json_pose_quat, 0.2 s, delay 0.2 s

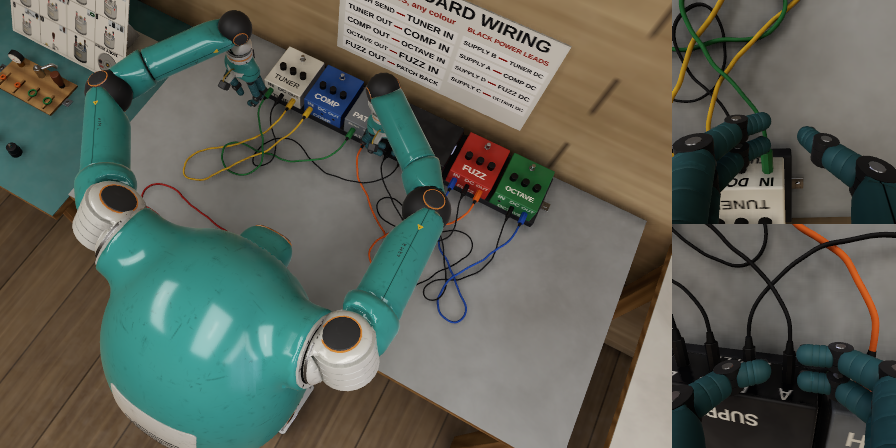R 583 -77 884, 1 -18 -98, -10 98 -18, 19, tips 0 -19 129, 12 17 130, -12 17 130. L 531 304 920, 1 1 -100, 6 100 1, 22, tips 0 20 145, 12 -19 147, -12 -19 147. Base. Camera -136 -279 2087, 37 17 -91, 49 -87 4
{"right": {"position": [0.583, -0.077, 0.884], "rotation": [0.002, -0.050, 0.995, -0.091], "gripper": 0.019, "thumb": [0.000, -0.019, 0.129], "index": [0.012, 0.017, 0.130], "middle": [-0.012, 0.017, 0.130]}, "left": {"position": [0.531, 0.304, 0.920], "rotation": [0.003, 0.032, 0.999, 0.004], "gripper": 0.022, "thumb": [0.000, 0.020, 0.145], "index": [0.012, -0.019, 0.147], "middle": [-0.012, -0.019, 0.147]}, "base": [0.000, 0.000, 0.000]}

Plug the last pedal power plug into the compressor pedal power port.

{"right": {"position": [0.518, -0.114, 0.899], "rotation": [0.017, -0.319, 0.945, -0.067], "gripper": 0.020, "thumb": [0.000, -0.018, 0.130], "index": [0.012, 0.018, 0.130], "middle": [-0.012, 0.018, 0.130]}, "left": {"position": [0.530, 0.305, 0.919], "rotation": [0.002, 0.032, 0.999, 0.005], "thumb": [0.000, 0.021, 0.146]}}
